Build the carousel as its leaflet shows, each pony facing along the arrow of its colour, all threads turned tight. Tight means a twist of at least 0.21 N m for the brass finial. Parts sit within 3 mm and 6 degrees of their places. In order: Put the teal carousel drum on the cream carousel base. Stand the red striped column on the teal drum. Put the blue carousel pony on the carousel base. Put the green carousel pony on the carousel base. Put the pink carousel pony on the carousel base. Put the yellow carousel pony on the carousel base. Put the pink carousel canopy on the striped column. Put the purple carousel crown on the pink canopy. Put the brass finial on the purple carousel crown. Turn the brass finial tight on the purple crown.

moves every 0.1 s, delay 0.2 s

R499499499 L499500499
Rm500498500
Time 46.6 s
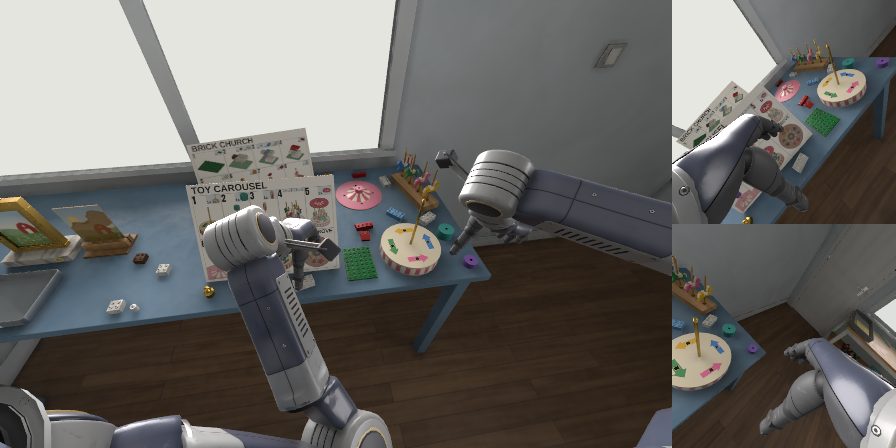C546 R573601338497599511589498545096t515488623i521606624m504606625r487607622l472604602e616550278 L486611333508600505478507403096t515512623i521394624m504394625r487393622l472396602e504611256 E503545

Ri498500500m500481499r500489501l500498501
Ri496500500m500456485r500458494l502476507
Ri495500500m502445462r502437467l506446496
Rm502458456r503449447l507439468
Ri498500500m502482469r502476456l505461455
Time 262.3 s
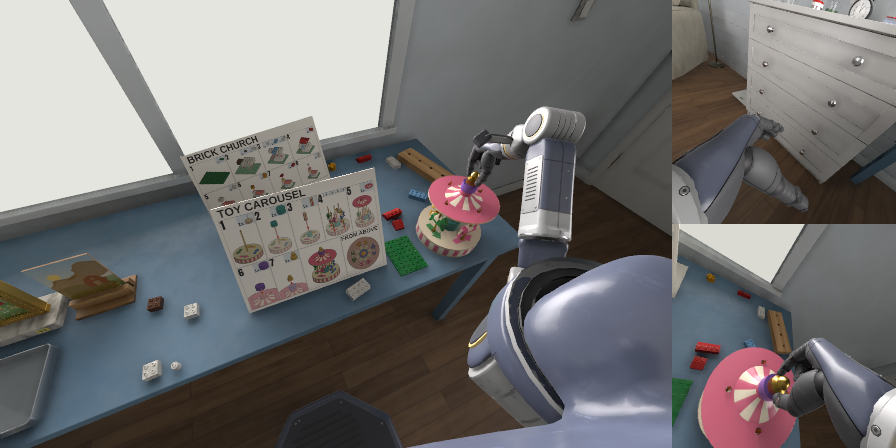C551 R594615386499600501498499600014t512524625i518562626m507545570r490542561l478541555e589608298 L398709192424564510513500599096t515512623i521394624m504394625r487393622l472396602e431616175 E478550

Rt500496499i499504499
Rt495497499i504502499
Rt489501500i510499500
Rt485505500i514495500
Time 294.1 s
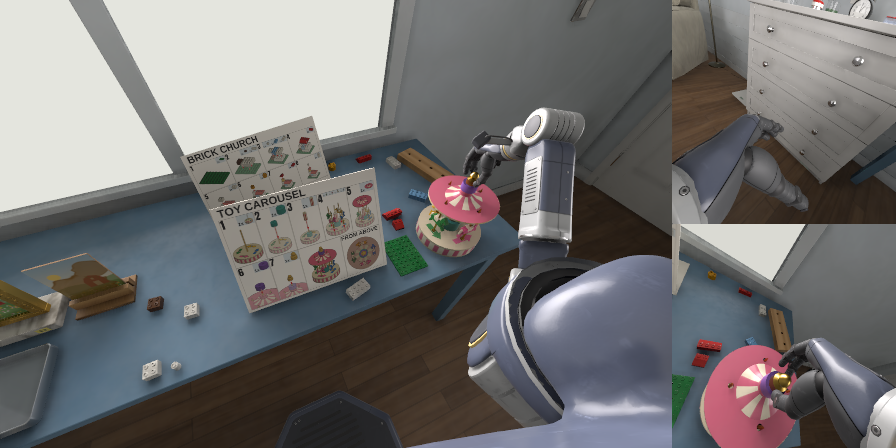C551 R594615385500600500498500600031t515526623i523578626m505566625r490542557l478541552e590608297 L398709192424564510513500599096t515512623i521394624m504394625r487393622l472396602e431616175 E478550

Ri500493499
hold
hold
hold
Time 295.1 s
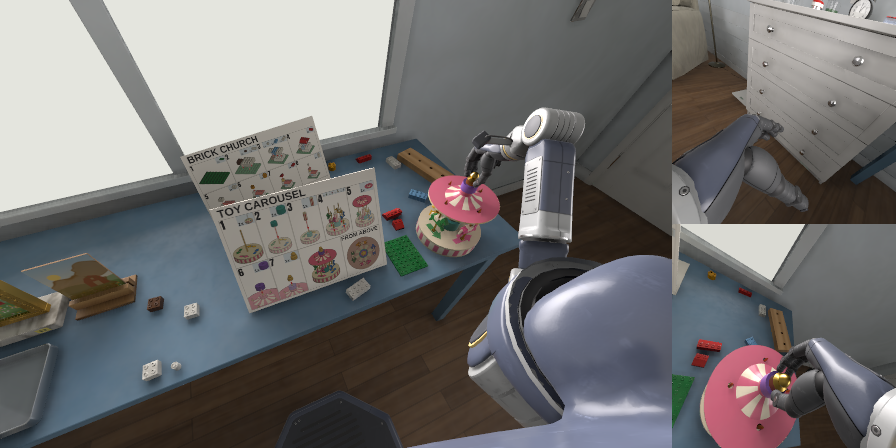C551 R594615386500600500498500600026t515524624i524566625m506565626r490540564l479539558e590608297 L398709192424564510513500599096t515512623i521394624m504394625r487393622l472396602e431616175 E478550

Rt500505499i500498500m500496499
Rt501515496i499494498m500491497r500501498l500500498
Rt502524493i498489496m499487495r500500497
Rt502525492i498487496m499486494l501500497
Ri498487496m499486494r500500497
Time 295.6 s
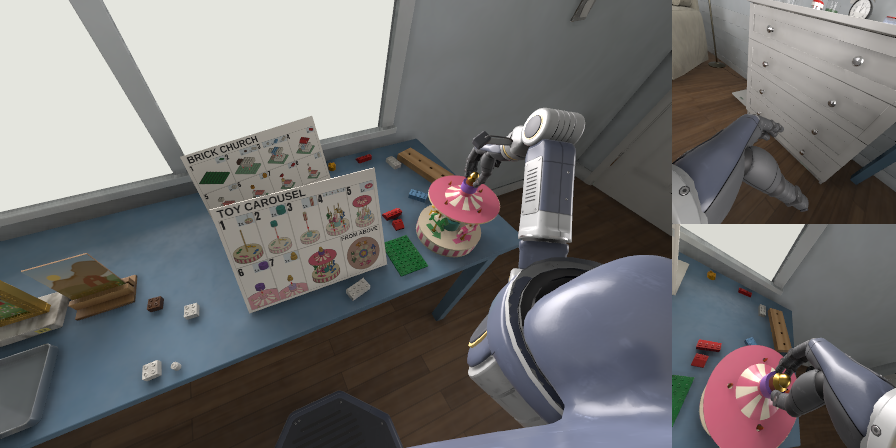C551 R594615385500600500498500600022t515527624i524564626m506564626r490540565l479539559e590608297 L398709192424564510513500599096t515512623i521394624m504394625r487393622l472396602e431616175 E478550

Rt503524492r500500497l501501497
hold
R500499498500503500500r500500497l500500498
R500499498500508500500l500500498
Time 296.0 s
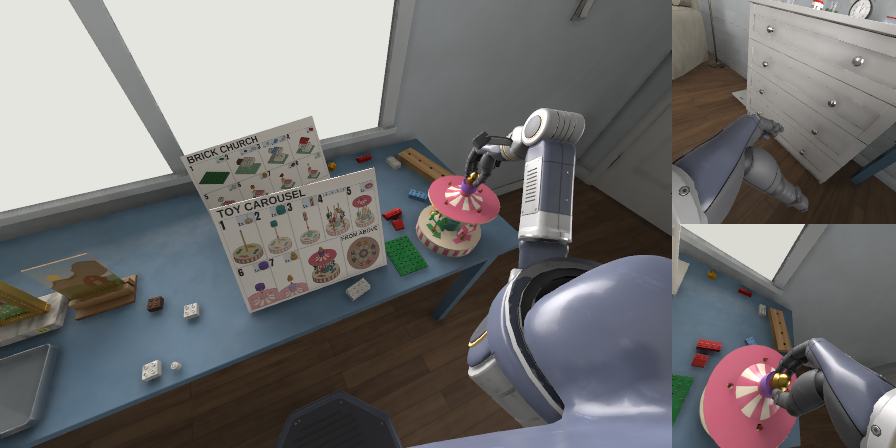C551 R594615385500600500498500600020t514528624i524564625m506563625r490540561l479540555e590608297 L398709192424564510513500599096t515512623i521394624m504394625r487393622l472396602e431616175 E478550

R500499498500512500500r500501497l500500498
R500499498500514500500
R500499498500515500500t505524492r500501498l500501498
R500499498500514500500
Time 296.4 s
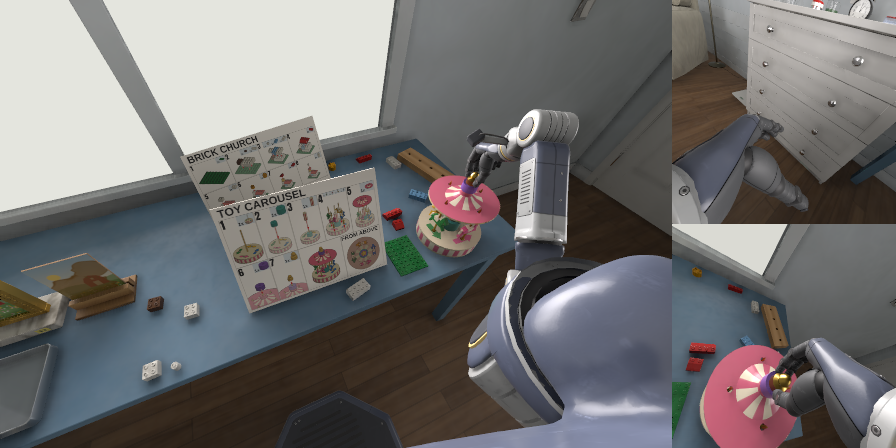C551 R594615385500600500511500599020t513528624i524564625m506564626r490540558l479540553e589609297 L398709192424565510513500599096t515512623i521394624m504394625r487393622l472396602e431616175 E478550

R500499498500514500500
R500499498500514500500t507524492m500485494r500501499l500501499
R500499498500514500500e499499503
R500499498500515500500
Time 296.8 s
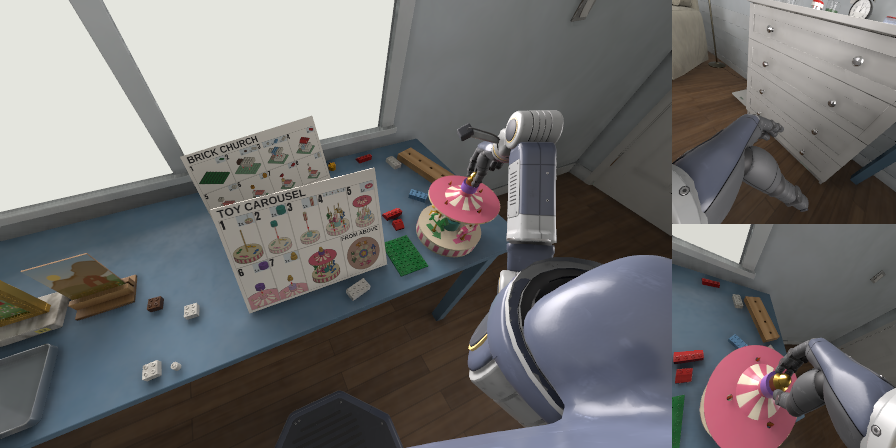C551 R594615385500600500531500595020t512528624i524563625m506564626r490541557l478541552e587610298 L398709192424564510513500599096t515512623i521394624m504394625r487393622l472396602e431616175 E478550

R500499498500515500500t508524492r500502499
R500499498500514500500
R500499498500514500500
R500499498499514500500
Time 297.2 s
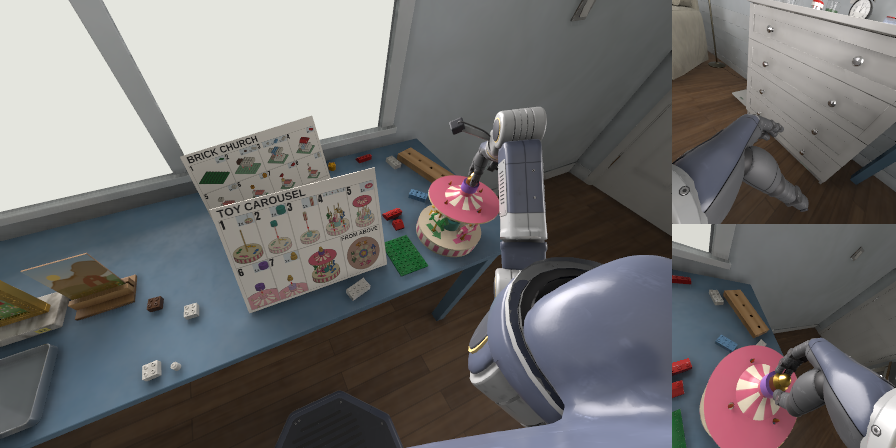C551 R594615385500600501551500586021t512528624i524563625m507564626r490543556l478542551e585610299 L398709192424564510513500599096t515512623i521394624m504394625r487393622l472396602e431616175 E478550

R500499498499515500500t509524492m498484493
R501499498500515500500
R501499498500515500500t511524492
R501499498500515500500
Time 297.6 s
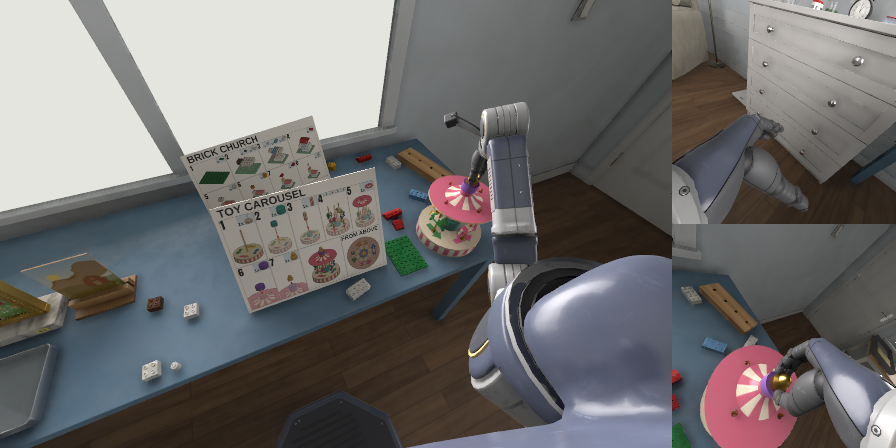C551 R594615385500600500569500572021t512528624i524563625m506564626r490543556l478542551e583609302 L399709192424564510513500599096t515512623i521394624m504394625r487393622l472396602e431616175 E478550

R501499497499514500500
R501499497499514500500
R501499497500515500500
R501499496500515500500
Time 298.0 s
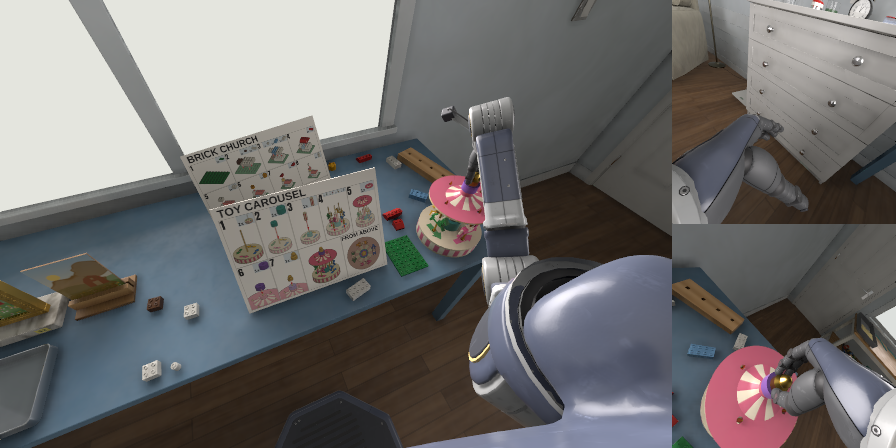C551 R594615385500600500581500559019t516529624i524561625m506565626r490543556l478542551e581608304 L399709192424565510513500599096t515512623i521394624m504394625r487393622l472396602e431616174 E478550

R501499496500515500500t506524492i498492497m500483492e498493508
R501499497499515500500
R501499497499513500500
hold
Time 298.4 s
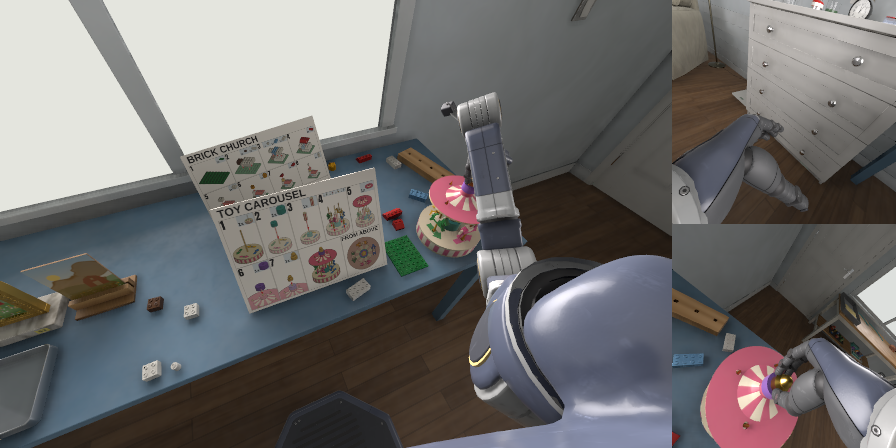C551 R594615385500600501591500541019t514528624i524561625m507565626r490543556l478542551e580607308 L399709192424564510513500599096t515512623i521394624m504394625r487393622l472396602e431616174 E478550

Rt510524491m498481491
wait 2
R500499498500500500500
hold
Rt511525491
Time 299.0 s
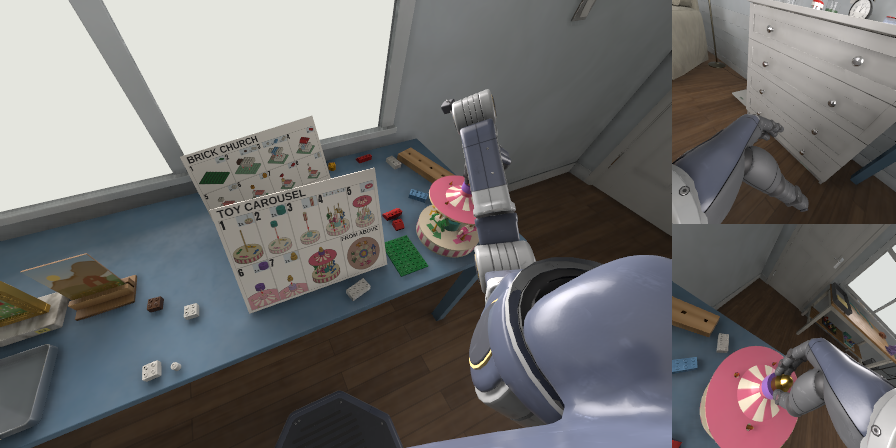C551 R594615385500600500594500534020t513528624i524560625m508566626r490543556l478542551e579605310 L399709192424564510513500599096t515512623i521394624m504394625r487393622l472396602e431616174 E478550

hold
Rt511523492i498494498
Rt506511497i499497499m499491497
Rt499500500i500501500m500500501
Rt500498500i500501500m500502500
Rt500498500i500502500m500503500
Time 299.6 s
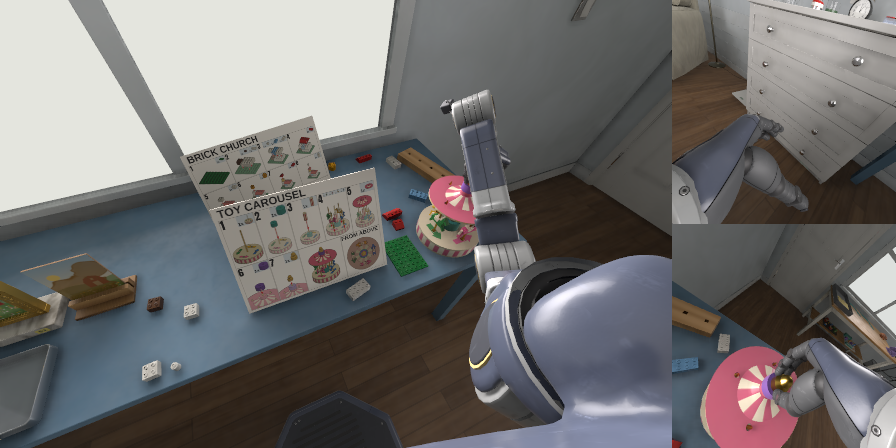C551 R594615386500600501594499535020t513528624i524561625m508566626r490543556l478542551e579605310 L399709192424564510513500599096t515512623i521394624m504394625r487393622l472396602e431616174 E478550

Rt500497500i500503500m500503499
Rt501492500i500509500m500507499r500498502l500499502
Rt501492500i500512500m499507499r500499504
Rt502495500i499510500r500498507l501498506
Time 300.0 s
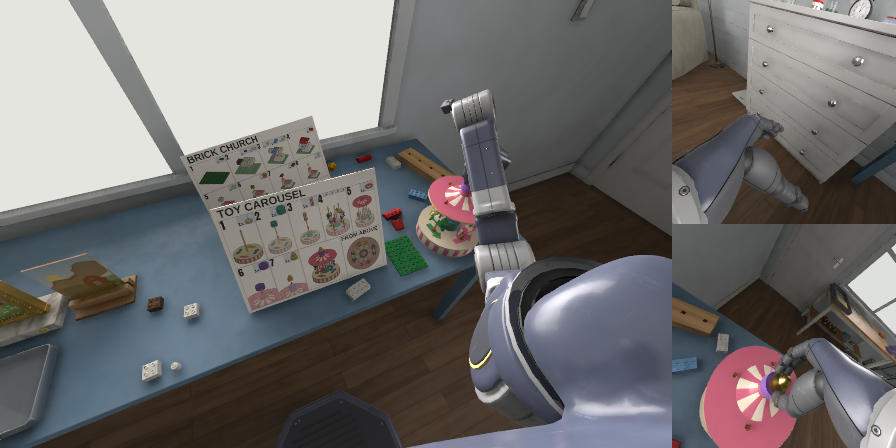C551 R594615385500600501594500534028t513524624i525566625m508570626r490543556l478542551e579605310 L399709192424564510513500599096t515512623i521394624m504394625r487393622l472396602e431616175 E478550

R499499500i499504500l501499503
Rl501498504
Rr500500502l501499503
Rr500500502
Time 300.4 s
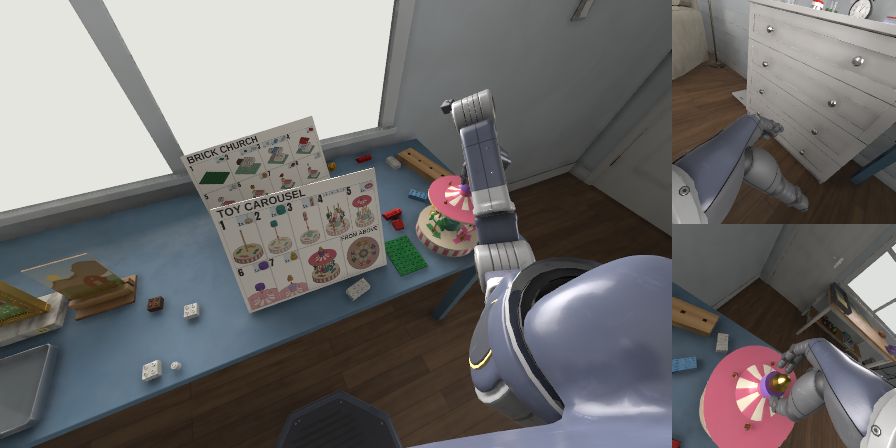C551 R594615386500600500594500534043t515518624i524576625m507576625r490541562l479540556e579605310 L398709192424564510513500599096t515512623i521394624m504394625r487393622l472396602e431616175 E478550

Rm500499500l500500502
Rr500500502
hold
Rr500499501
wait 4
R501499498500501500500
hold
hold
